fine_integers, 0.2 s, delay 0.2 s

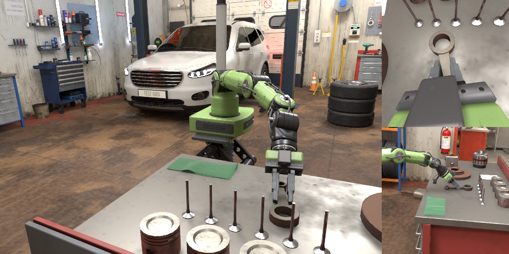R 412 -605 20, 15 -71 -69, -98 -21 0, 25. Camera 518 -1287 410, -45 85 -29, 89 46 -3
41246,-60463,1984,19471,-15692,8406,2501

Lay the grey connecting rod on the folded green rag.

41242,-60501,2529,19545,-15618,8440,0
